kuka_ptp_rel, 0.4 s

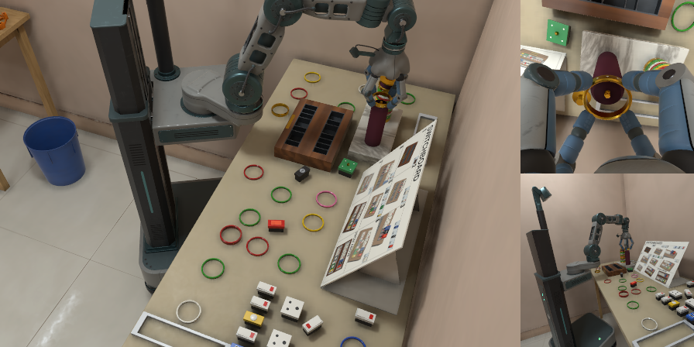R joints 46 -35 16 86 0 78 -37, 561 -194 211, 0 0 -100, 90 43 0, 54, tips 0 -36 157, 37 0 157, 0 36 157, -36 0 157. Torso joints 521. Base. Camera 83 -1279 1134, 8 67 -74, 99 -12 0

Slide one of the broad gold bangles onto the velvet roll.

PTP_REL {A1 1.11, A2 -1.49, A3 2.72, A4 7.99, A5 -0.10, A6 -10.71, A7 0.48}
GRIP(38.9)
